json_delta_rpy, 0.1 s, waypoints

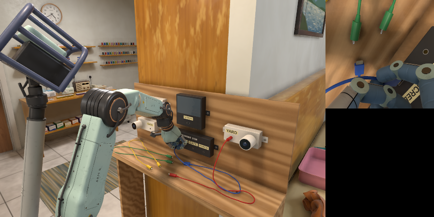R 560 104 915, 45 0 -89, 89 -1 45, 14, tips 0 29 101, 8 0 129, -8 -1 129. Base. Camera -190 -503 1393, 71 66 -27, 68 -74 -3

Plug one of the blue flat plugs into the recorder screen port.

{"arm": {"position": {"x": 1.9, "y": -2.3, "z": -0.2}, "rotation": {"roll": 0.0, "pitch": -0.1, "yaw": -0.1}, "grip": 0.08, "thumb": {"thumb_x": 0.0, "thumb_y": 0.0, "thumb_z": 0.9}, "index": {"index_x": -14.3, "index_y": -1.8, "index_z": -10.1}, "middle": {"middle_x": 14.0, "middle_y": -1.1, "middle_z": -9.9}}, "base": {"forward": 0.2, "left": 0.1, "turn_left": 0.0}}
